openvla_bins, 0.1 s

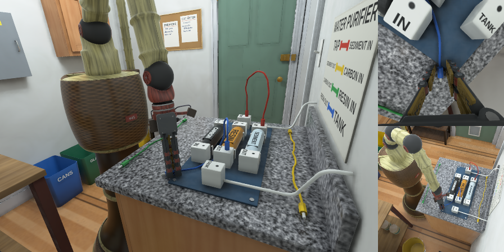R -51 130 598, 11 96 25, 24 22 -95, 27. Base. Camera 357, -6 -93 -36

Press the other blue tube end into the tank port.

128 128 128 128 128 128 0 128 128 128
